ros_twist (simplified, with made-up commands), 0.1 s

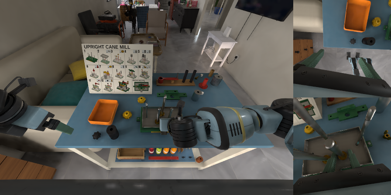R 449 -110 46, 63 0 -77, 0 -100 0, 36. L 342 311 185, 16 -2 -99, -18 -98 -1, 110. Base. Head 0 48. Camera 184 0 509, 67 0 -74, 0 -100 0

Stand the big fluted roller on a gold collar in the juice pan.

right_twist: {linear: {x: -0.003, y: 0.000, z: 0.167}, angular: {x: 0.00, y: 0.00, z: 0.00}}
right_gripper: {position: 0.036}
left_twist: {linear: {x: 0.000, y: 0.000, z: 0.000}, angular: {x: 0.00, y: 0.00, z: 0.00}}
left_gripper: {position: 0.110}
cmd_vel: {linear: {x: 0.000, y: 0.000}, angular: {z: 0.00}}
head: {pan: 0.00, tilt: 0.00}
